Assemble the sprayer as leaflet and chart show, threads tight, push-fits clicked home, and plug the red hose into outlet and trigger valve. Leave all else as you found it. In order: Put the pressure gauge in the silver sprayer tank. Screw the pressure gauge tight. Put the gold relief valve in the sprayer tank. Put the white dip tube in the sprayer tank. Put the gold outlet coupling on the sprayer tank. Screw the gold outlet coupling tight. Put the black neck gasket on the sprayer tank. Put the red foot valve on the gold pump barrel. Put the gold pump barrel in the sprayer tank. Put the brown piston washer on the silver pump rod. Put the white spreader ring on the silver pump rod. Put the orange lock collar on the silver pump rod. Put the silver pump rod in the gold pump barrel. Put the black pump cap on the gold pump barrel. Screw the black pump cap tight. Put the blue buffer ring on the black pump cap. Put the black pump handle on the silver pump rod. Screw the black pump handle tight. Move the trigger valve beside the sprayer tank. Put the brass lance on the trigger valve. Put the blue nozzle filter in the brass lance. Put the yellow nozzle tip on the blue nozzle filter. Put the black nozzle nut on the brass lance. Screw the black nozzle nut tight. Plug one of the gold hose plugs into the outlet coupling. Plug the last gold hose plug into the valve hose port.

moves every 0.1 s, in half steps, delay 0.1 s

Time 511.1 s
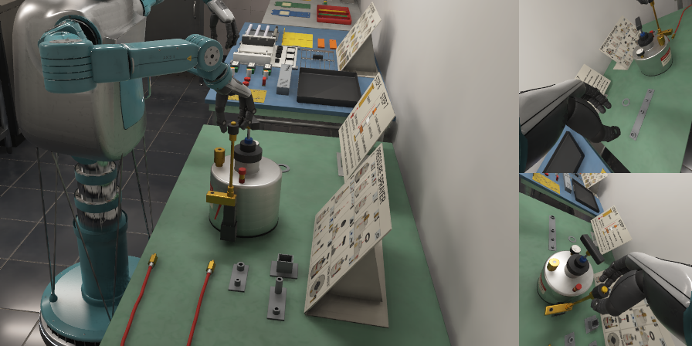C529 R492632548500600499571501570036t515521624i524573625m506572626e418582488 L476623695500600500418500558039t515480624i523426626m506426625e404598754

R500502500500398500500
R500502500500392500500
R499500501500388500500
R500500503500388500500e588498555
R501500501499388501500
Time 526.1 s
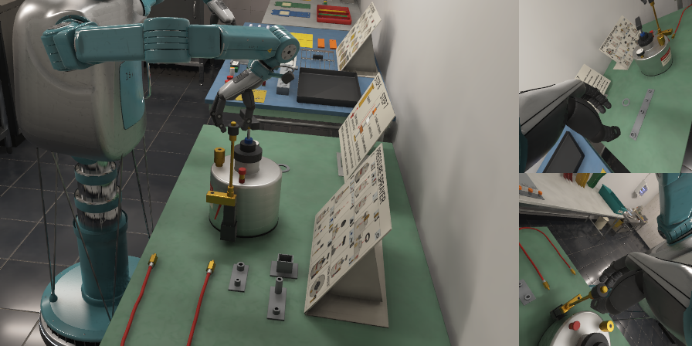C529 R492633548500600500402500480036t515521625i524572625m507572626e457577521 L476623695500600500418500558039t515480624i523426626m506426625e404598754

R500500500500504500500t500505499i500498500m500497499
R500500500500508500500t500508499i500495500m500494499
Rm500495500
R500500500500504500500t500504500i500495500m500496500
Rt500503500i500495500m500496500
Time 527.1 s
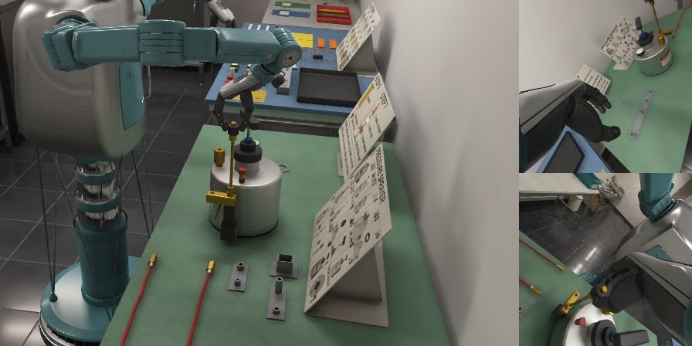C529 R492633548500600499403500523021t515528624i524565625m507563625e456577518 L476623696500600500418500558039t515480624i523426626m506426625e404598754

R499500501501610499500t503523493i499489497m499491497e446500435 Le499498501
R500500500501610501500i498487497m500490496
R500500500501612501500i498487496m500489496e426498433
R500500500501612499500
R499500499501610499500e412492442
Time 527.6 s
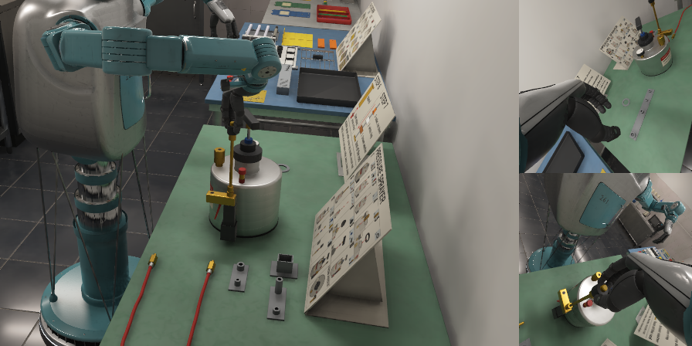C529 R492633548499600499469501595018t514531624i524564625m506563625e441577502 L476623695500600500418500558039t515480624i523426626m506426625e404598754

R497500500501608499500
R499502501501602499500
R499502501501594499500t504522492m500491496e437484477
R499502501500582500500e457486487
R499502501500570500500e470502488
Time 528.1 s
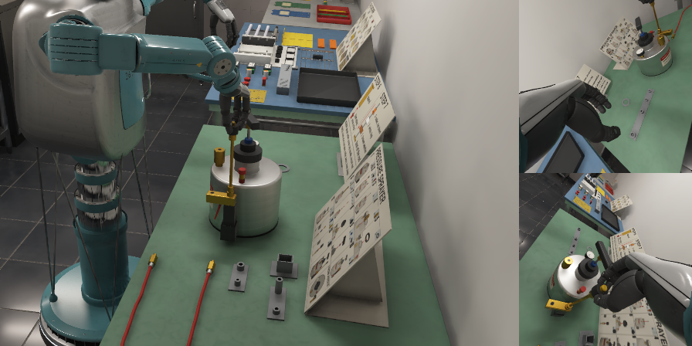C529 R492633548500600500558500582018t514530624i525564625m507563625e421575490 L476623695500600500418500558039t515480624i523426626m506426625e404598754

R501504501501562499500e483518489
R500504500500560500500e490520490
R500502500500560500500e501518496
R500502500500560500500
R500502500500560500500
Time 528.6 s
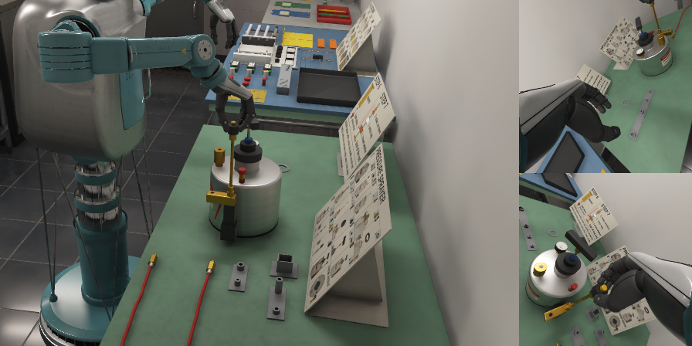C529 R492633548500600500593500537018t515530624i525564625m507563625e417578488 L476623696500600500418500558039t515480624i523426626m506426625e404598754

R500502500500560500500
R500502500500560500500
R500502500499560501500t505522492e539472523
R501502501499560501500
R501502501500560500500
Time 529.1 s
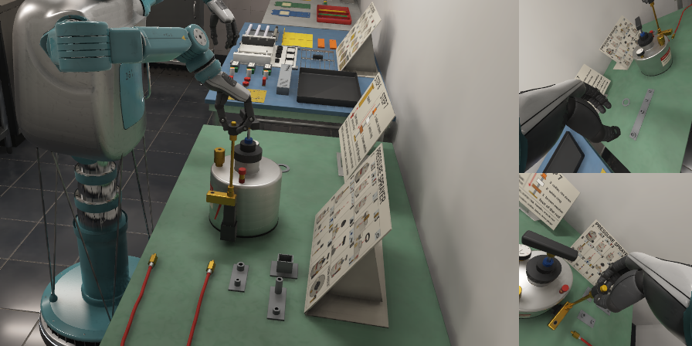C529 R492633548500600500599500483018t514530624i525564625m507563625e424574492 L476623695500600500418500558039t515480624i523426626m506426625e404598754

R500502500500558500500e548476537
R500502500500558500500
R500502500500548500500t507522492i497488496
hold
Rt510522492m499489495
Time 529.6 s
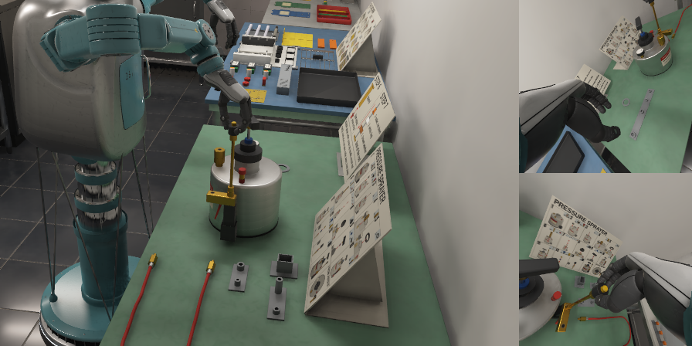C529 R492633548501600500580499440018t512531624i525563625m507564625e436568501 L476623696500600500418500558039t515480624i523426626m506426625e404598754

hold
hold
hold
R501502501501498501500t505511497i498494498m499494498
R501502501501494501500t499500500i500499500m500499500
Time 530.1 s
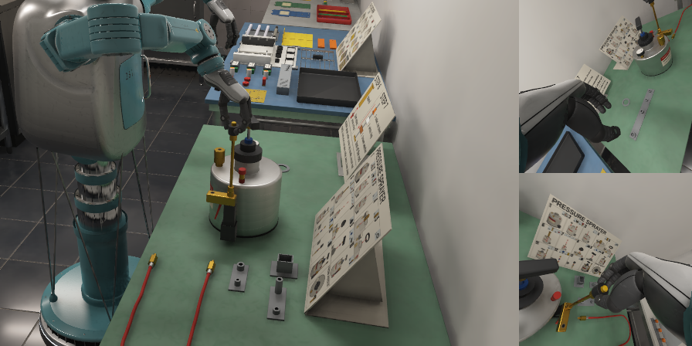C529 R492634548501600500580499440018t513531624i524563625m507564625e436568501 L476623696500600500418500558039t515480624i523426626m506426625e404598754

R500502500t500499500i500501500m500501500
R500502500500492500500t501499500i500502500m500502500
R500500500500464500500t501499500i500503500m500503500e471508478
R500500500500434500500t501498500i500503500m500503500
R499498499500416500500t501493500i500507500m500507500
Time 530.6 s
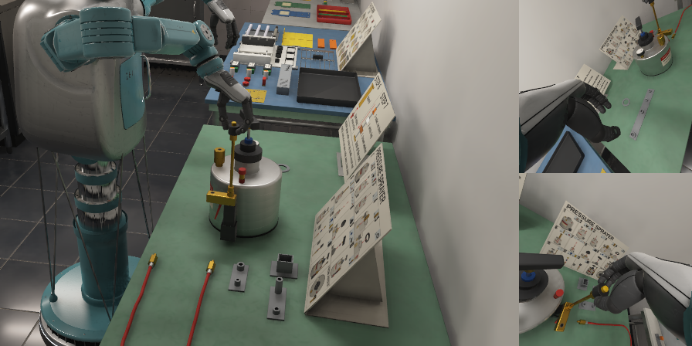C529 R492634548500600500591500458024t512527624i524566625m507566625e433569499 L476623696500600500418500558039t515480624i523426626m506426625e404598754

R499498499500410500500t502493500e434534457
R500498500500408500500t502496500m500504500
R500498500500414500500i499501500
R501498499501444499500
R501498499501478499500
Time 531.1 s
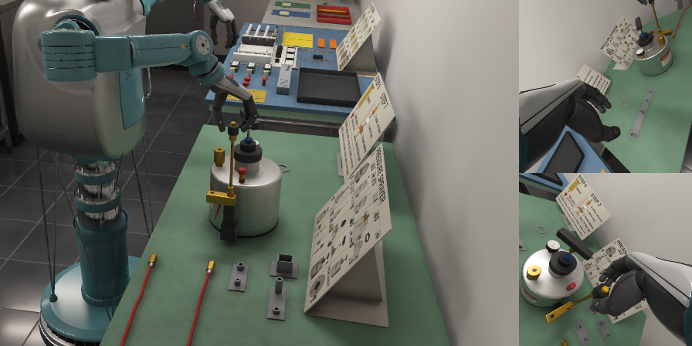C529 R492633548500600499594501534036t514521624i524572625m507572625e419577489 L476623695500600500418500558039t515480624i523426626m506426625e404598754

R500500500
hold
Rt501502500i500499500m500498500
R500500500500504500500t501505500i500496500m500495500
R500500500500506500500
R500500500500506500500i500496500m500495500
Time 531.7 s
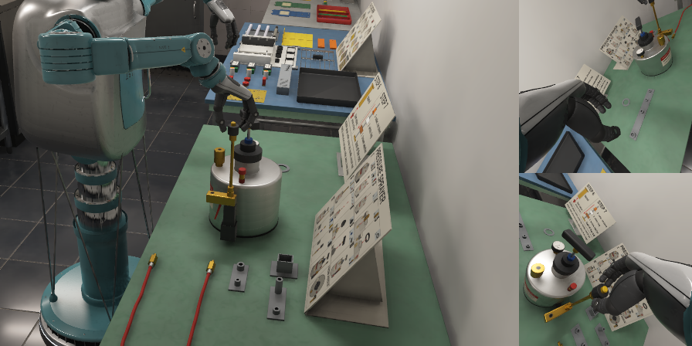C529 R492633548500600500593500537033t515523624i524571625m507571625e418578488 L476623695500600500418500558039t515480624i523426626m506426625e404598754

R500500500500504500500t500503500i500496500m500495500
R500500500500502500500i500496500m500495500
R500500500500502500500t500503500i500496500m500495500
R500500500500502500500t500498500i500496500m499500500
R500500500500504500500i500496500
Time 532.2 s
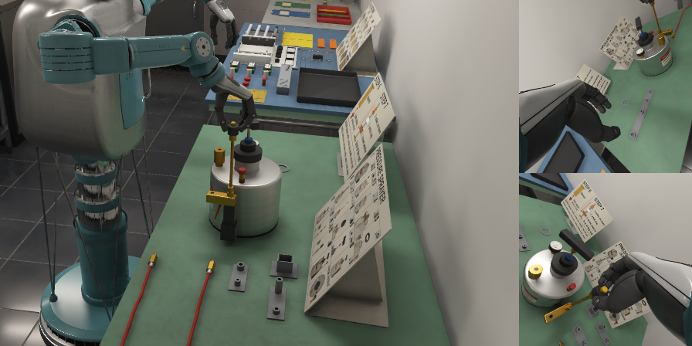C529 R492633548500600500594500534023t515527624i524565625m507564626e418578488 L476623695500600500418500558039t515480624i523426626m506426625e404598754

R500502500500516500500t500503499i500499500m500498499
R499504501500530500500t501513497i499497499m500493498e510488507
R500504500500540500500t501516497i499496499m500492498
R501502501500548500500t501516496i499495498m499492497
R500502500500552500500t502515496i499494498m499491497
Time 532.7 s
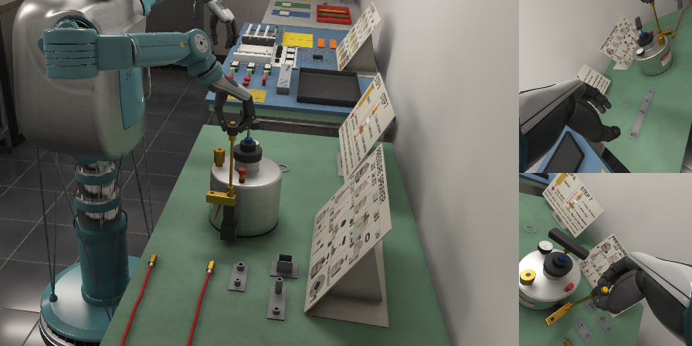C529 R492633548500600500599500515020t515528624i523562625m506563625e420576489 L476623696500600500418500558039t515480624i523426626m506426625e404598754

R500502500500554500500t504517495i499493497m499489495e536476523
R501502499500554500500t506519494i499492497m500488495
R500500500500552500500t508521493m500487494
R500500500500534500500t510521493
hold
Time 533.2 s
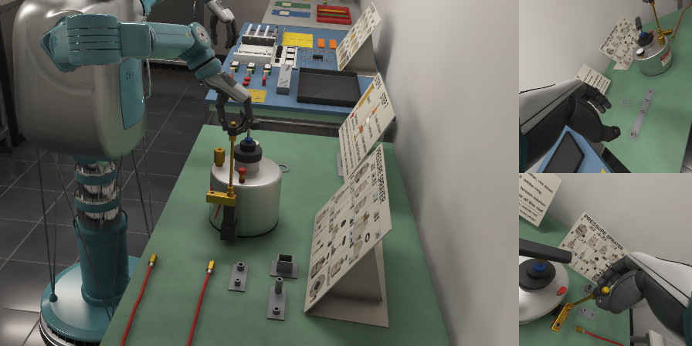C529 R492634548500600500595500468018t510530623i524561624m507564625e429571495 L476623696500600500418500558039t515480624i523426626m506426625e404598754

Rt511521494m499486494
hold
Rt510517495i498494498m499489495
Rt504507498i499498499m499496498
Rt500499500i500501500m500501500
Rt500499500i500501500m500501500
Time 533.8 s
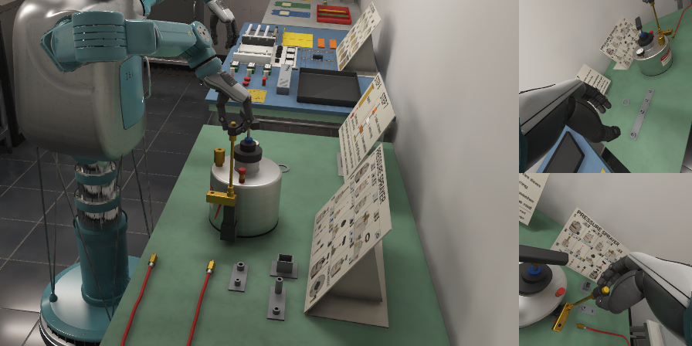C529 R492634548500600500593500463019t510529623i524561624m507565625e430570496 L476623696500600500418500558039t515480624i523426626m506426625e404598754

Rt501498500i500502500m500502500
Rt501498500i500502500m500502500
Rt501495500i500505500m500505500
Rt503494501i500509501m500506500
Rt504496501i500507501
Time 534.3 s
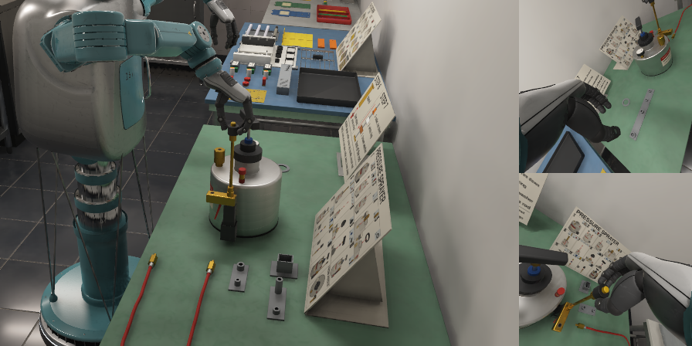C529 R492634548500600500593500462028t510524623i524566624m507569626e430570496 L476623695500600500418500558039t515480624i523426626m506426625e404598754

hold
R500498500t503499500i499501500
R500478500t502500500i499501500
R500458500
R500464500
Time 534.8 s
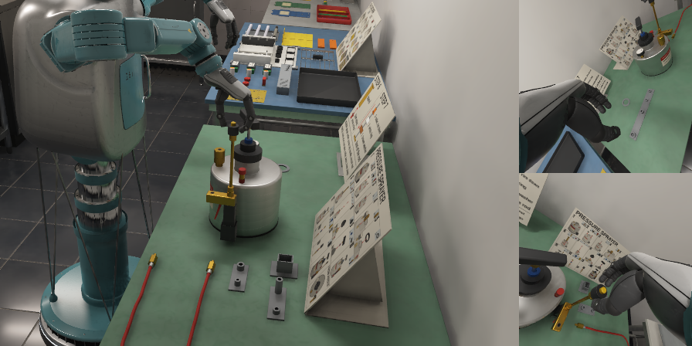C529 R492631548500600500593500462036t515521624i524572625m507573626e430570496 L476623695500600500418500558039t515480624i523426626m506426625e404598754

hold
hold
hold
R494474497500488500500t500501500i500499500m500499500e481490496
R490450493500474500500
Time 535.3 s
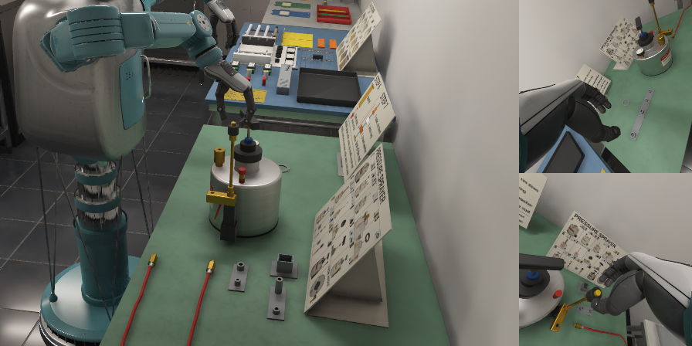C529 R492627548500600500593500463036t515521624i524572625m507573626e429568496 L476623696500600500418500558039t515480624i523426626m506426625e404598754

R485462486500456500500
R482488481500440500500m500499500
R474500478500432500500
R465500478500432500500
R461500483500432500500
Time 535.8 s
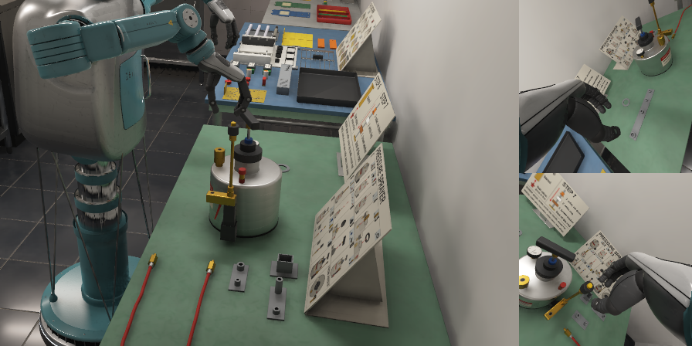C529 R487621544500600500599500511034t515522624i524571625m507571626e414575488 L476623695500600500418500558039t515480624i523426626m506426625e404598754

R460500484499432501500
R464500483499430501500
R465500481500430500500
R468500481501432501500
R468502481499432501500
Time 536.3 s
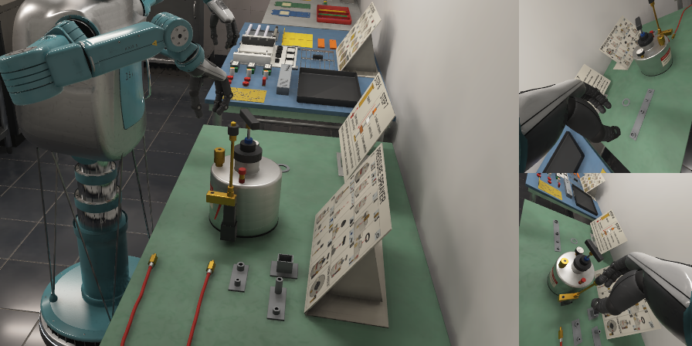C529 R477620539500600500574499568034t515522624i524571625m507571626e402586483 L476623695500600500418500558039t515480624i523426626m506426625e404598754

R470502480499430501500
R470500480499430501500
R468500481500430500500e514486505
R468500481500430500500
R468500481499432501500
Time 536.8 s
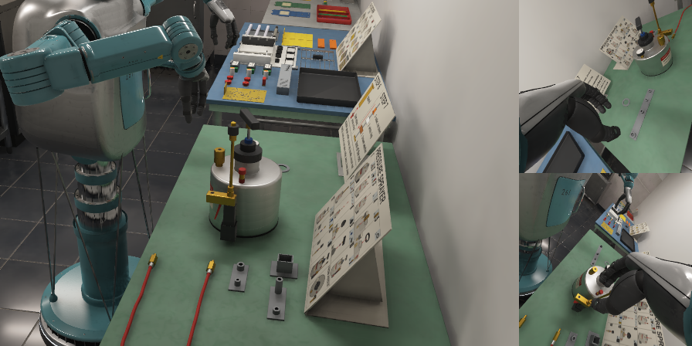C529 R468620534500600501519499598034t515522624i524571625m507571626e402586483 L476623695500600500418500558039t515480624i523426626m506426625e404598754

R468502481499432501500
R470502480499432501500
R470500480497430500500
R468500481497430500500e526484508
R468500481499432501500e523482508
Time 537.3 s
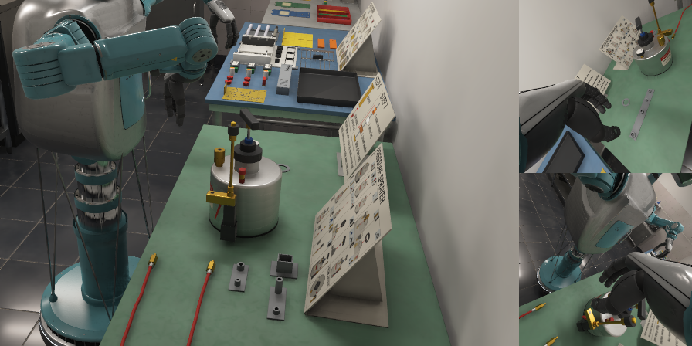C529 R460620529500600500456500590034t515522624i524571625m507571626e408583485 L476623695500600500418500558039t515480624i523426626m506426625e404598754

R468500481499432501500
R468500481500432500500
R470502480500432500500
R470502480497432500500e506480505
R470504483497434500500e497458509
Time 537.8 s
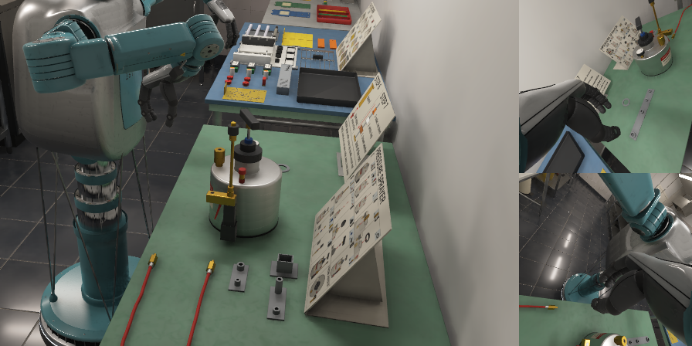C529 R451621523500600501412500547034t515522624i524571625m507571626e412581486 L476623695500600500418500558039t515480624i523426626m506426625e404598754

R473510485499440501500e495458509
R478528488500456500500e497480506
R487550491500470500500e500502500
R494570495500484500500
R499584499e507536493
